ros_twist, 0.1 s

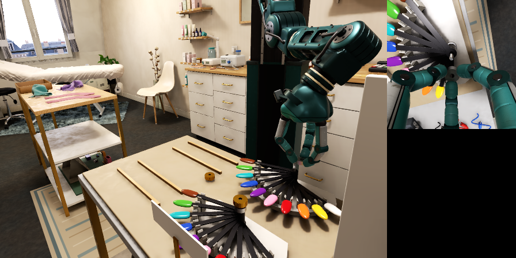R 419 283 109, 0 0 -100, -48 87 0, 17, tips 0 -16 152, 15 9 152, -15 8 153. Base. Camera 942 424 377, -71 -61 -35, -63 77 -6

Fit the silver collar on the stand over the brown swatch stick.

twist: {linear: {x: 0.000, y: 0.000, z: 0.000}, angular: {x: 0.00, y: 0.00, z: 0.00}}
gripper: {position: 0.002}
thumb: {thumb_x: 0.000, thumb_y: 0.000, thumb_z: 0.000}
index: {index_x: 0.000, index_y: 0.000, index_z: 0.000}
middle: {middle_x: 0.000, middle_y: 0.000, middle_z: 0.000}
cmd_vel: {linear: {x: 0.000, y: 0.000}, angular: {z: 0.00}}
